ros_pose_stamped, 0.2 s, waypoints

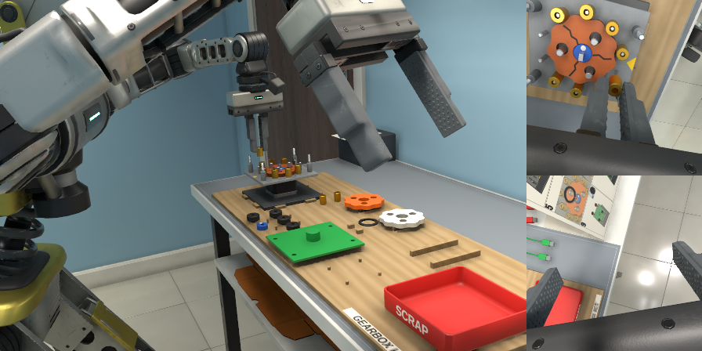R 470 -513 289, 37 -41 -83, -74 -67 0, 110. L 394 227 129, 0 0 -100, -96 -28 0, 13. Base. Camera 328 -906 378, 6 96 -27, 99 -9 -8
right_pose: {position: {x: 0.4696, y: -0.5133, z: 0.2891}, orientation: {x: 0.875, y: -0.389, z: 0.265, w: 0.118}}
right_gripper: {position: 0.1100}
left_pose: {position: {x: 0.3944, y: 0.2271, z: 0.1289}, orientation: {x: 0.801, y: -0.598, z: 0.000, w: 0.000}}
left_gripper: {position: 0.0128}
base: {forward: 0.0000, left: 0.0000, turn_left: 0.000}

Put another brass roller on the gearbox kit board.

right_pose: {position: {x: 0.4700, y: -0.5136, z: 0.2887}, orientation: {x: 0.875, y: -0.388, z: 0.264, w: 0.117}}
left_pose: {position: {x: 0.4568, y: 0.1617, z: 0.1421}, orientation: {x: 0.801, y: -0.598, z: 0.000, w: 0.000}}
left_gripper: {position: 0.0000}
base: {forward: 0.0004, left: 0.0000, turn_left: 0.000}
